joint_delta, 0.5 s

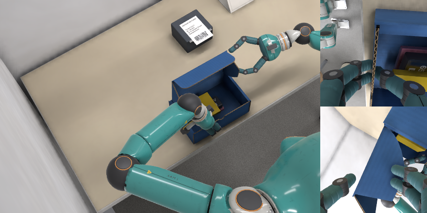R joints 45 54 -28 97 -52 43 -13, 529 -89 968, 25 95 -17, -82 12 -56, 55, tips 0 -37 145, 12 36 146, -12 34 147. L joints 91 63 -82 116 -88 57 71, 414 88 865, -1 -34 -94, 100 0 -1, 0, tips 0 6 145, 12 -7 146, -12 -7 146. Torso joints 452. Base. Camera -159 493 2315, 44 -18 -88, -52 -85 -9

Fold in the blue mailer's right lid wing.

R568398492398498588366502t500500500i500500500m500504500 L497496496497495498501501t500475485i500521488m500522489 B500500500
